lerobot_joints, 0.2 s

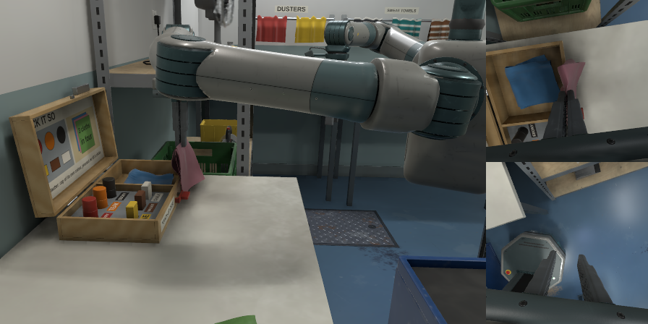R joints 110 57 -92 140 -72 91 -97, 389 -249 158, 0 0 -100, 0 -100 0, 40. L joints 97 28 -88 85 95 -96 -7, 675 152 139, 1 0 -100, -90 -44 -1, 4. Torso joints 599. Base. Camera 40 1006 426, 44 -84 -31, -88 -47 1
{"right_j1.pos": 110.2, "right_j2.pos": 56.9, "right_j3.pos": -92.3, "right_j4.pos": 140.5, "right_j5.pos": -71.9, "right_j6.pos": 90.7, "right_j7.pos": -96.7, "right_grip.pos": 31, "left_j1.pos": 97.0, "left_j2.pos": 28.4, "left_j3.pos": -87.9, "left_j4.pos": 84.9, "left_j5.pos": 95.0, "left_j6.pos": -95.8, "left_j7.pos": -6.8, "left_grip.pos": 3, "t1.pos": 598.6, "forward.pos": 0.0, "left.pos": 0.0, "turn_left.pos": 0.0}

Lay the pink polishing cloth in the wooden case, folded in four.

{"right_j1.pos": 110.2, "right_j2.pos": 56.9, "right_j3.pos": -92.3, "right_j4.pos": 140.5, "right_j5.pos": -71.8, "right_j6.pos": 90.7, "right_j7.pos": -96.7, "right_grip.pos": 32, "left_j1.pos": 96.4, "left_j2.pos": 27.7, "left_j3.pos": -88.5, "left_j4.pos": 80.1, "left_j5.pos": 93.9, "left_j6.pos": -95.0, "left_j7.pos": -11.1, "left_grip.pos": 3, "t1.pos": 598.6, "forward.pos": 0.0, "left.pos": 0.0, "turn_left.pos": 0.0}
